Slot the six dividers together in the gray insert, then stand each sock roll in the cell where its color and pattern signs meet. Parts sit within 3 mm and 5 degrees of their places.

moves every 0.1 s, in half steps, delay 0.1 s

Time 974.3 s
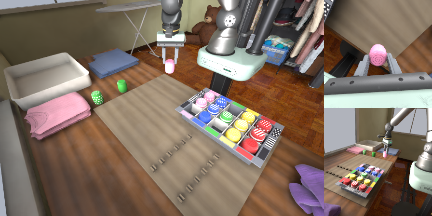C543 R511580404500600501400500504041e548458457

R541500384
R542500386
R542500386
R540502386
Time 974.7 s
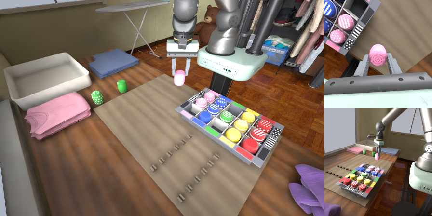C543 R521580374500600500400500504041e540464439

R539506393
R534512408e478536436
R523522436
R512530463
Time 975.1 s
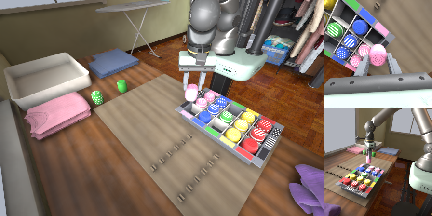C543 R528581354500600501400500504041e536470427

R506520487
hold
hold
hold
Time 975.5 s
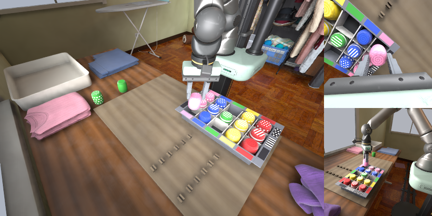C543 R530585350500600500400500504041e535473422

R498522501
R498544501
R500554500
R500550500
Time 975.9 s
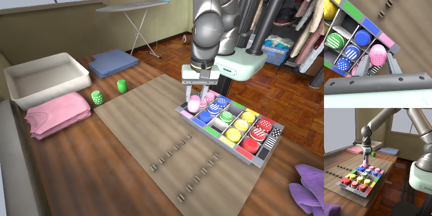C543 R530590350500600500400500504041e533475420

R500540500
R500526500
R500512500
R500504500
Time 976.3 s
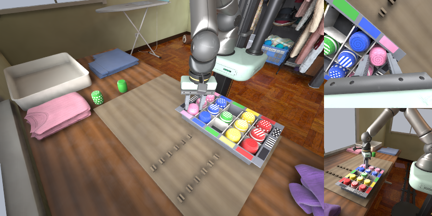C543 R530599350500600500400500504041e531479416

hold
hold
R500500500500498500514
hold
hold
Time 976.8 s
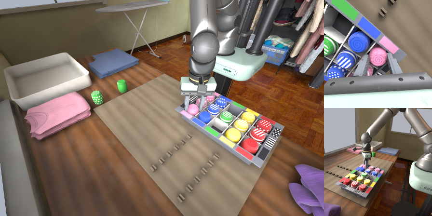C543 R530600350500600500400500504054e531479416

hold
R500488500
R500466500
R485452510
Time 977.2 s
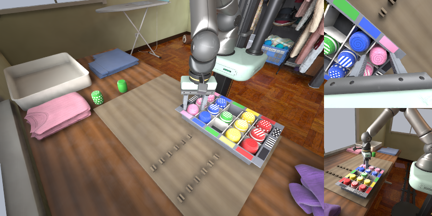C543 R530597350500600500400500504055e531479417

R461448526
R435458542
R417480553e476494554
R409496558e466504551
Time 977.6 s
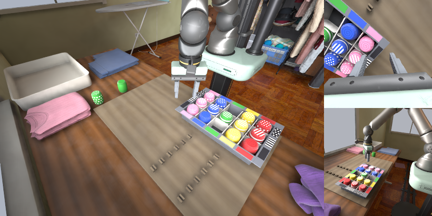C543 R519588356500600500400500504055e532474426

R405502560
R405502560
R408500561
R408500561
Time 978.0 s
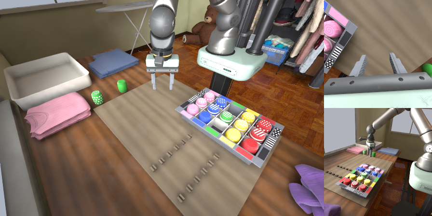C543 R498588370500600500400500503055e525475437

R405500560
R405502560
R408500561e469524542
R408500561
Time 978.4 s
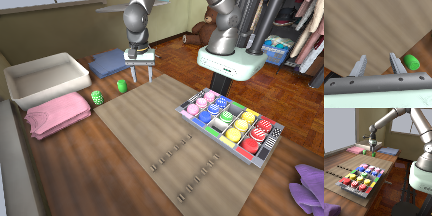C543 R477588383500600500400500503055e519478445

R405500560
R410506556
R419514552
R438524541
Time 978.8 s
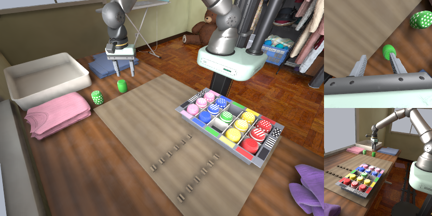C543 R455589398500600500400500503055e510487454

R465532522
R486528508
R496514501
hold
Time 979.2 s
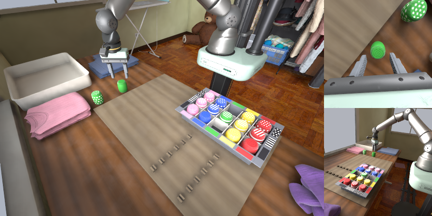C543 R450594401500600500400500503055e507491455

hold
hold
R500516500
R500532500500502500500
R499538498e485522501
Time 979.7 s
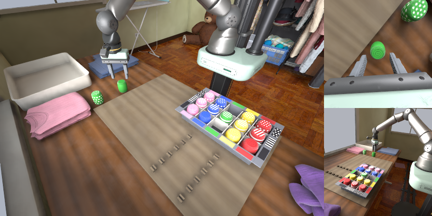C543 R450596401500600500400500503055e507491455

R502534499
R501520502
R500506500500500500460
R500500500500500500460
